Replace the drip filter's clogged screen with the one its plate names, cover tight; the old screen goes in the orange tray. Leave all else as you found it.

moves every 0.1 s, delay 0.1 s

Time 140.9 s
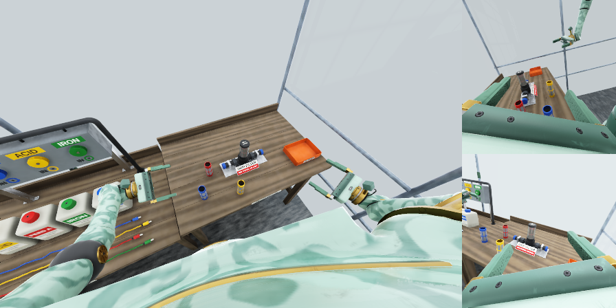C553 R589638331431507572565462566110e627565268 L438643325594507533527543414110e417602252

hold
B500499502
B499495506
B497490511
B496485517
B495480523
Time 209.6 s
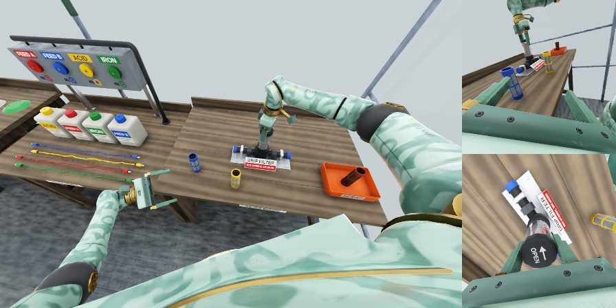C553 R538626370500600500455500411065e586560317 L440643319594507533527543414110e414605242

R500499500501470500500
R500500499500459500500
R500500499500452500500
R500499500500448500500
R500499499500446499500
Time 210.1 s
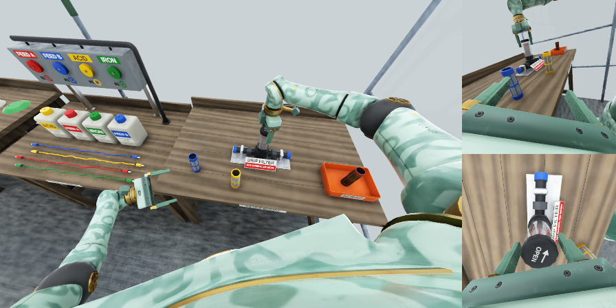C553 R538626370500600500531500405073e587557318 L440643319594507533527543414110e414605242

R499499500501445500500
R499500500501445500500
R500500500500446500500
R500499499500446500500
R500499499501446500500
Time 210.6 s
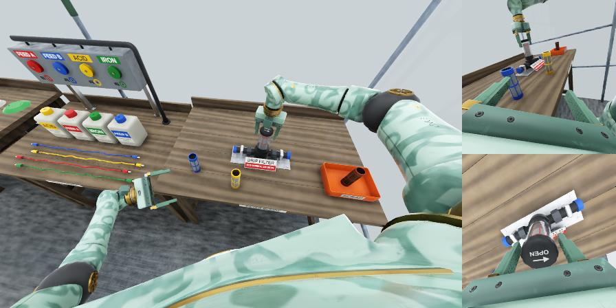C553 R538626370500600500595500470073e586553319 L440643319594507533527543414110e414605242

R500499500501446500500
R500499500500445499500
R500500500500445499500
R500500499500446500500
R500499499500446500500
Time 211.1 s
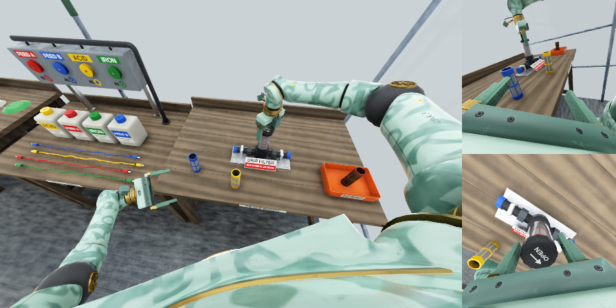C553 R538626370500600500566500575073e586549320 L440643319594507533527543414110e414605242

R501499500500446500500
R500500500500445500500
R500499500501445500500
R500499499501445500500
R500499499500447500500
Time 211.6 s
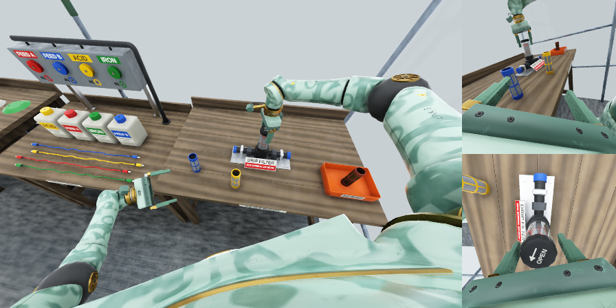C553 R538626370500600501477499597073e586547320 L440643319594507533527543414110e414605242

R500500500500450499500
R500500500500454499500
R500499500500465500500
R500499499500477500500
R501500499500488500500
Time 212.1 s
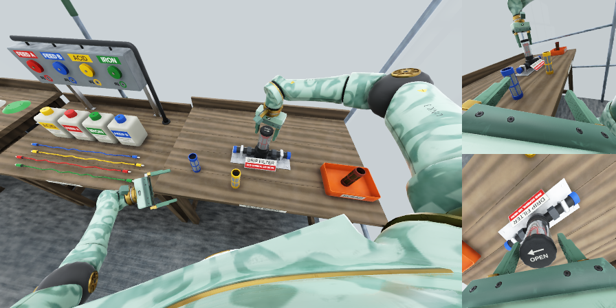C553 R538626370500600500412500547073e585544321 L440643319594507533527543414110e414605242

hold
hold
hold
R500499499500508500481
R500499499500518500500
R500500500500530500500
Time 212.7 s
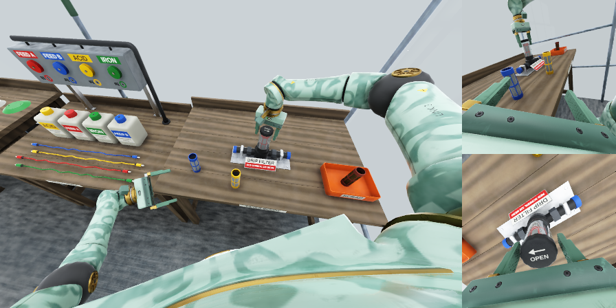C553 R538626370500600500412500548058e585544321 L440643319594507533527543414110e414605242

R500500500500541500500
R500500500500548500500
R499500500500553501496
R499500500500554501500
R499500500500555501500
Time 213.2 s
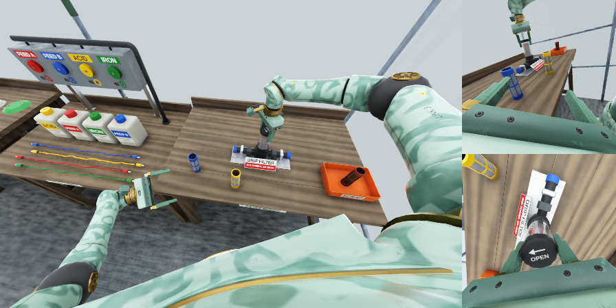C553 R538626370500600500473500596057e585546321 L440643319594507533527543414110e414605242

R499500500500555501500
R499500500500555501500
R499500500500555501500
R499500500500555501500
R499500500500554501500
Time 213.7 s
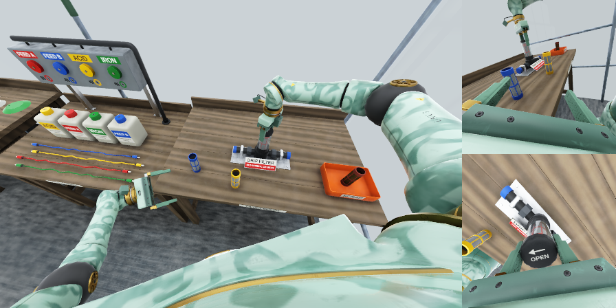C553 R538626370501600500571499571057e586549320 L440643319594507533527543414110e414605242

R499500500500555501500
R499500501500555501500
R499500501500555501500
R500500501500555501500
R500500501500555501500
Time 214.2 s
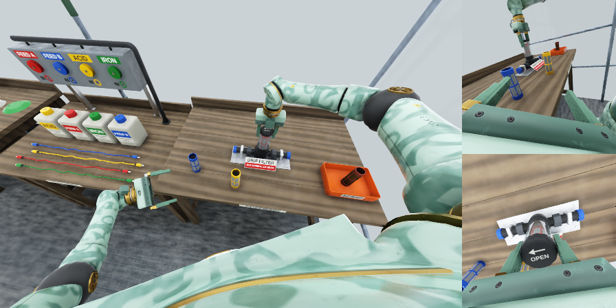C553 R538627370501600500593499464057e586554319 L440643319594507533527543414110e414605242

R500500501501555501500
R500500501501555501500
R500500501501554501500
R500500501501554501500
R500500500501551501500
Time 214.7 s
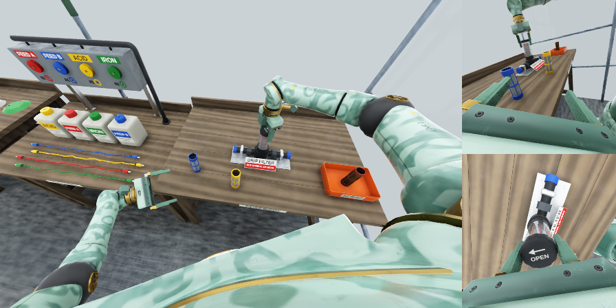C553 R538627369501600499525499403057e586557318 L440643319594507533527543414110e414605242

R500500500501545501500
R500500500501535500500
R500500500501524500500
R500500500501512500500
hold
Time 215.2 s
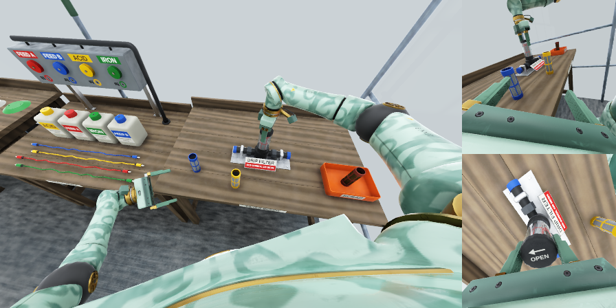C553 R538627370500600500450500414057e586561317 L440643319594507533527543414110e414605242

R500500500501501500500
hold
hold
R500500500501492500516
R500500500501482500500
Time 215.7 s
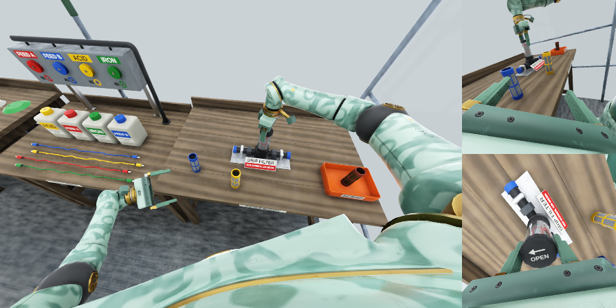C553 R538627370500600500448500414057e586561317 L440643319594507533527543414110e414605242

R500500500501470500500
R500499500500459500500
R500499500500452500500
R500499500501447500500
R500499499501445500500
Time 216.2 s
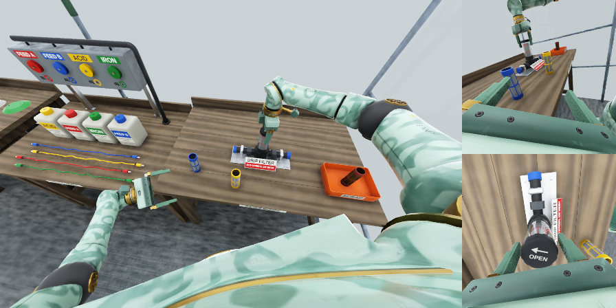C553 R538627370500600500520500402073e586557318 L440643319594507533527543414110e414605242

R500499499500445499500
R500500500500445499500
R500499500500445500500
R500499499500445500500
R500499499500444500500
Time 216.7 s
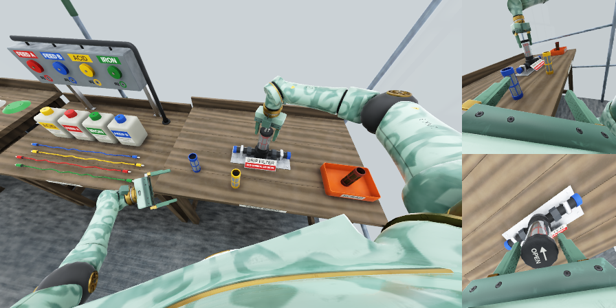C553 R538627370500600500591500459073e586554319 L440643319594507533527543414110e414605242

R500500500500444500500
R500500500500445500500
R500499500500445500500
R500499500501445500500
R500500499501445500500
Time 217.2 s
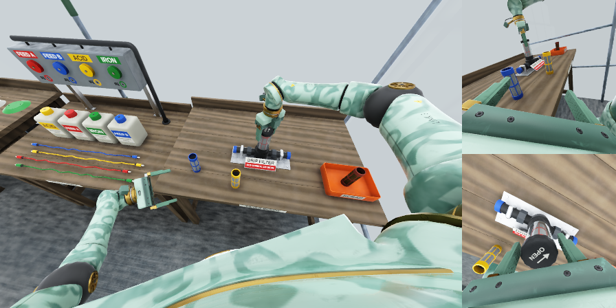C553 R538627370500600500579500561073e586550320 L440643319594507533527543414110e414605242

R500499499500445500500
R500499499500445500500
R500499500500445500500
R501500500500444500500
R500500500500445500500
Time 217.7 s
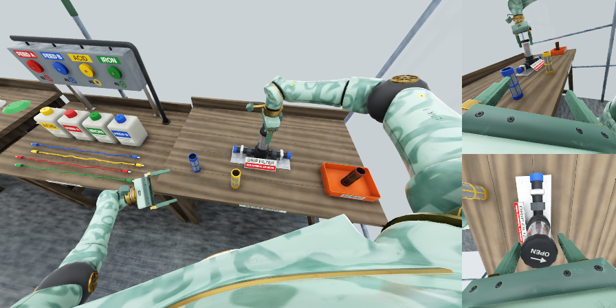C553 R538627370500600500485500599073e585547320 L440643319594507533527543414110e414605242

R500499500500449499500
R500499499500455499500
R500499500500466500500
R500499500500476500500
R500500499500488500500
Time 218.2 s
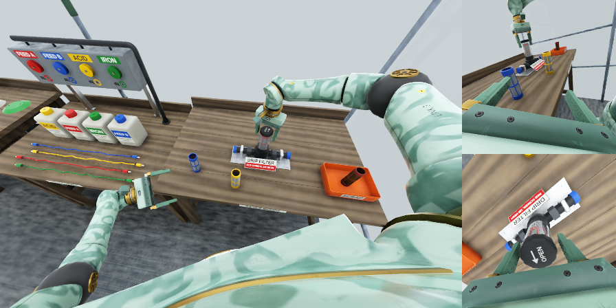C553 R538627370500600500414500551073e584545321 L440643319594507533527543414110e414605242

R500500499
R501500499500500500500
hold
R500500500500501500460
R500500500500508500460
